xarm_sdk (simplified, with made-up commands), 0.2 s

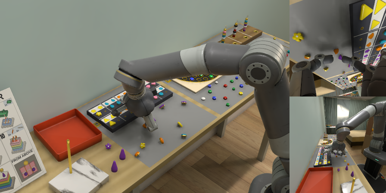R 571 -128 37, -7 -39 -92, 75 -63 21, 22, tips 0 -24 158, 30 124 157, 0 21 160, -30 125 157. Base. Camera 217 899 939, 27 -76 -59, -93 -37 5
arm.set_servo_cartesian([571.5, -128.2, 36.8, 167.3, 19.6, 45.9])
arm.set_gripper_position(124)
arm.move_thumb(0.0, -24.1, 157.7)
arm.move_index(30.3, 124.5, 156.9)
arm.move_middle(0.0, 21.3, 159.8)
arm.move_ring(-30.3, 125.1, 156.6)
base.move(0.0, 0.0, 0.0)

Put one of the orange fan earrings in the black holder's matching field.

arm.set_servo_cartesian([571.6, -128.1, 32.7, 167.3, 19.6, 46.4])
arm.set_gripper_position(121)
arm.move_thumb(0.0, -23.9, 157.7)
arm.move_index(30.3, 124.1, 157.4)
arm.move_middle(0.0, 21.2, 159.8)
arm.move_ring(-30.3, 125.5, 156.4)
